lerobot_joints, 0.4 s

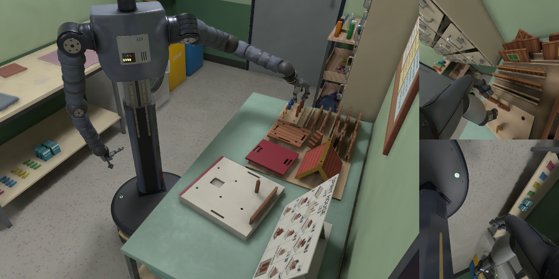R joints -6 13 -98 25 -84 32 -103, -157 -172 558, -63 68 -39, -27 -65 -71, 96, tips 15 -12 123, 21 106 124, 4 106 125, -13 107 122, -28 104 102. L joints -48 48 50 82 25 -65 73, 146 802 949, -1 6 -100, 16 -98 -6, 32, tips 15 -23 124, 23 -70 125, 6 -70 125, -10 -40 66, -21 -39 59. Torso joints 843. Base. Camera 1388 -75 1821, -75 23 -62, 29 96 1
{"right_j1.pos": -6.3, "right_j2.pos": 13.4, "right_j3.pos": -98.4, "right_j4.pos": 24.9, "right_j5.pos": -83.7, "right_j6.pos": 31.7, "right_j7.pos": -102.6, "right_grip.pos": 100, "right_thumb_x.pos": 15.0, "right_thumb_y.pos": -12.0, "right_thumb_z.pos": 123.1, "right_index_x.pos": 21.1, "right_index_y.pos": 105.7, "right_index_z.pos": 124.2, "right_middle_x.pos": 4.0, "right_middle_y.pos": 106.3, "right_middle_z.pos": 125.3, "right_ring_x.pos": -12.5, "right_ring_y.pos": 106.7, "right_ring_z.pos": 121.6, "right_little_x.pos": -28.2, "right_little_y.pos": 104.4, "right_little_z.pos": 102.2, "left_j1.pos": -47.8, "left_j2.pos": 47.9, "left_j3.pos": 50.4, "left_j4.pos": 81.8, "left_j5.pos": 25.1, "left_j6.pos": -64.6, "left_j7.pos": 72.6, "left_grip.pos": 33, "left_thumb_x.pos": 14.8, "left_thumb_y.pos": -23.3, "left_thumb_z.pos": 124.3, "left_index_x.pos": 23.4, "left_index_y.pos": -70.4, "left_index_z.pos": 125.3, "left_middle_x.pos": 6.5, "left_middle_y.pos": -70.2, "left_middle_z.pos": 125.4, "left_ring_x.pos": -9.8, "left_ring_y.pos": -40.2, "left_ring_z.pos": 65.9, "left_little_x.pos": -20.9, "left_little_y.pos": -38.6, "left_little_z.pos": 59.0, "t1.pos": 843.1, "forward.pos": 0.0, "left.pos": 0.0, "turn_left.pos": 0.0}

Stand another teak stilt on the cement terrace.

{"right_j1.pos": -6.3, "right_j2.pos": 13.4, "right_j3.pos": -98.4, "right_j4.pos": 24.9, "right_j5.pos": -83.6, "right_j6.pos": 31.7, "right_j7.pos": -102.6, "right_grip.pos": 100, "right_thumb_x.pos": 14.9, "right_thumb_y.pos": -12.0, "right_thumb_z.pos": 123.1, "right_index_x.pos": 21.1, "right_index_y.pos": 105.6, "right_index_z.pos": 124.3, "right_middle_x.pos": 3.9, "right_middle_y.pos": 106.3, "right_middle_z.pos": 125.3, "right_ring_x.pos": -12.6, "right_ring_y.pos": 106.7, "right_ring_z.pos": 121.6, "right_little_x.pos": -28.2, "right_little_y.pos": 104.3, "right_little_z.pos": 102.2, "left_j1.pos": -47.9, "left_j2.pos": 50.4, "left_j3.pos": 54.2, "left_j4.pos": 66.0, "left_j5.pos": 29.4, "left_j6.pos": -57.0, "left_j7.pos": 65.6, "left_grip.pos": 33, "left_thumb_x.pos": 14.9, "left_thumb_y.pos": -22.7, "left_thumb_z.pos": 124.3, "left_index_x.pos": 23.8, "left_index_y.pos": -70.6, "left_index_z.pos": 125.3, "left_middle_x.pos": 6.0, "left_middle_y.pos": -70.7, "left_middle_z.pos": 125.4, "left_ring_x.pos": -10.0, "left_ring_y.pos": -39.9, "left_ring_z.pos": 65.7, "left_little_x.pos": -21.5, "left_little_y.pos": -38.9, "left_little_z.pos": 58.3, "t1.pos": 843.0, "forward.pos": 0.0, "left.pos": 0.0, "turn_left.pos": 0.0}
